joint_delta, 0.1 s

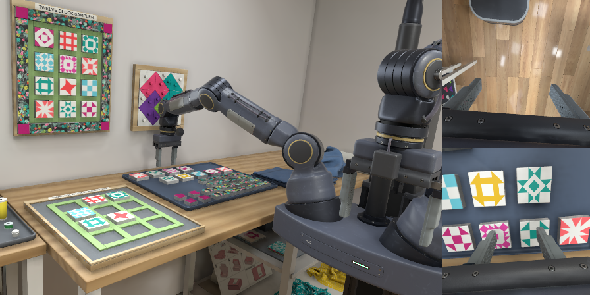R joints 66 48 -44 47 33 75 -9, 123 -792 60, 0 1 -100, 100 2 0, 64. L joints -16 15 1 100 -20 72 25, 414 162 229, 0 0 -100, 0 100 0, 110. Torso joints 502. Base. Camera 955 332 421, -70 -69 -19, -71 70 9

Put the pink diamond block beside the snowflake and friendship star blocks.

R559528515449513513478500 L500501500500500500500500 B500500500
